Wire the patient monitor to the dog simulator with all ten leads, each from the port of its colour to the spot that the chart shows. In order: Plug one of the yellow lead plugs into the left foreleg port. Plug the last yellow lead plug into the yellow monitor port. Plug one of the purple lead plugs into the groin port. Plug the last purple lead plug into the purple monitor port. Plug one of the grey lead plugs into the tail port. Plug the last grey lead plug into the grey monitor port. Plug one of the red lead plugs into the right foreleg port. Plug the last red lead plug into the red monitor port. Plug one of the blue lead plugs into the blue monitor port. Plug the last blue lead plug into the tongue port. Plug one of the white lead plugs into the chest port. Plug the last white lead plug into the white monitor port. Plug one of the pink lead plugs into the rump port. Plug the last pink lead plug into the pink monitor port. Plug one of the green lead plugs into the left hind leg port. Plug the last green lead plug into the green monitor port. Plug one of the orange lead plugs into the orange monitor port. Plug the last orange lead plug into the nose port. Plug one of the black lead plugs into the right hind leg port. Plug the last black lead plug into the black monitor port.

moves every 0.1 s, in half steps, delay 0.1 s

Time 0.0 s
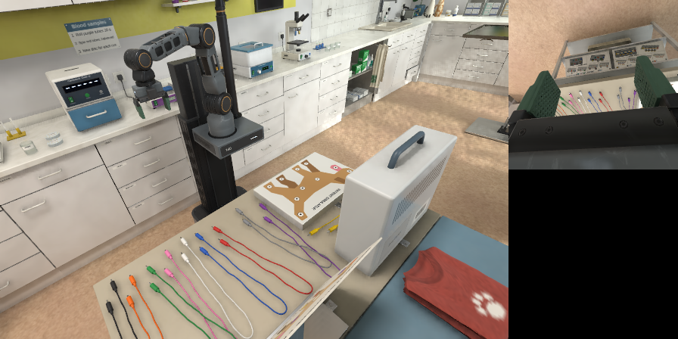C536 R394597490500600501579499562094e439542562

hold
R500494500
R500480500e500482500
R500464500e500464500
R500456500e500456500
R500460500e500458500
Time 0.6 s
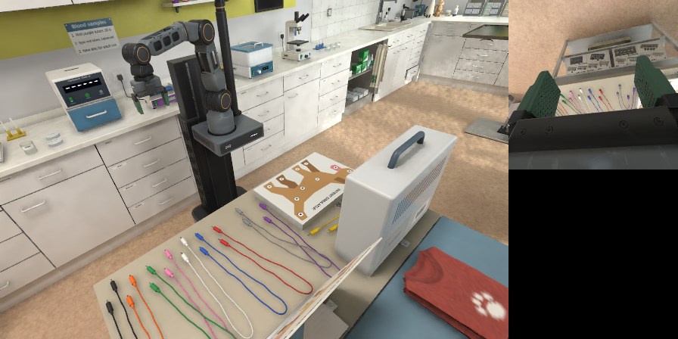C536 R394591490500600501579499562094e439538562

R500468500e500462500
R500486500e500480500
hold
hold
hold
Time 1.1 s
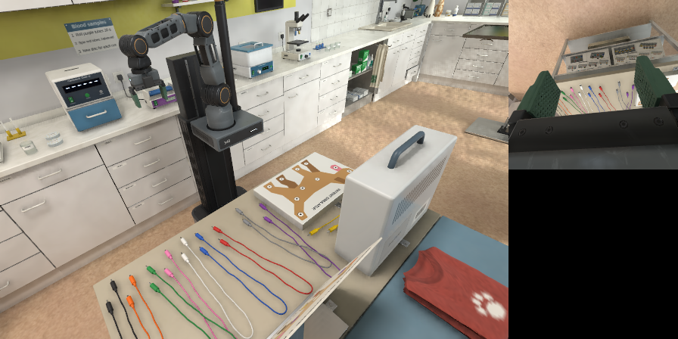C536 R394586490500600501579499562094e439531562

hold
B501500501
B502500505
B505500512
B508500519
B511500525
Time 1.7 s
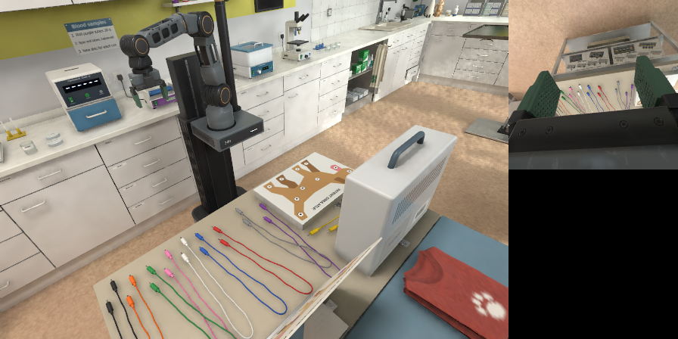C536 R396585489500600501578499563094e440531562

R501500499 B513500530
B516501536
B519501543
B522501547
B524501551
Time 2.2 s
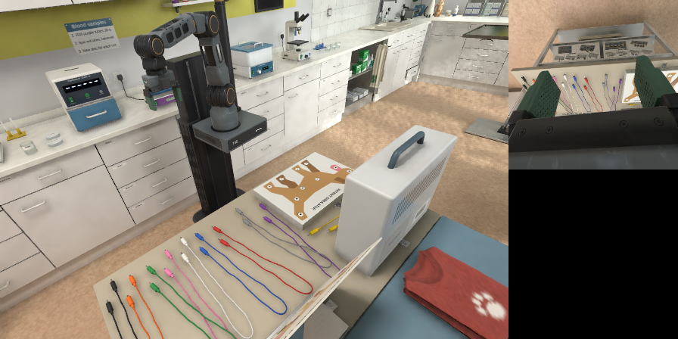C536 R414586479500600501569499572094e447531557

B525501556
B528502562
R503500500 B530502565
B532502569
B532502571
